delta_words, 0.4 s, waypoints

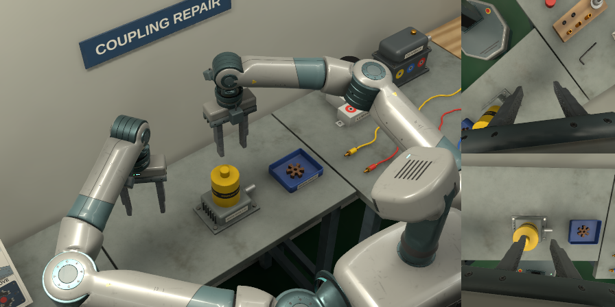R -32 1170 1136, 1 100 1, 89 -1 46, 56. L -244 1180 941, 0 100 0, -100 0 -8, 70. Base. Camera 1394, -2 72 69, 100 3 0

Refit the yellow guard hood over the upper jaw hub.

R right 56 up 7 away 98 tipaway 0 L away 1 B500500500
